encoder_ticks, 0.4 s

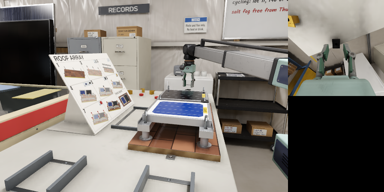R joints -30 97 244 244 0 -97 56, 867 467 937, 0 0 -100, 44 90 0, 44. Torso joints 557. Base. Camera -477 494 1157, 96 19 -22, 20 -98 0
1709,3153,244,244,2047,941,2687,44,557,0,0,2048

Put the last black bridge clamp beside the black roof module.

1709,3144,244,244,2046,951,2692,44,557,0,0,2048
